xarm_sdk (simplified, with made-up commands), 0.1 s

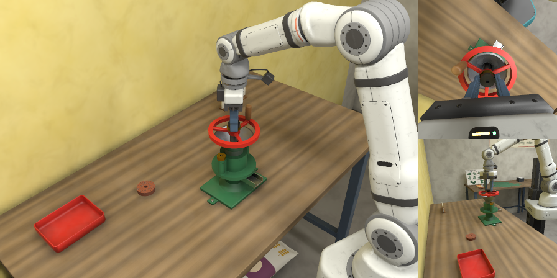R 166 -485 1055, 0 1 -100, 54 84 1, 33. Base. Camera 644 321 1709, -35 -72 -60, -88 46 -3
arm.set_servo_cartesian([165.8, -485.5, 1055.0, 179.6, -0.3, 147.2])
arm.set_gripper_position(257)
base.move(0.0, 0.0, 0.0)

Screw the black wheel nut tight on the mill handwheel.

arm.set_servo_cartesian([166.0, -486.6, 1054.8, 180.0, -0.5, 118.2])
arm.set_gripper_position(3)
base.move(0.1, 0.0, 0.0)
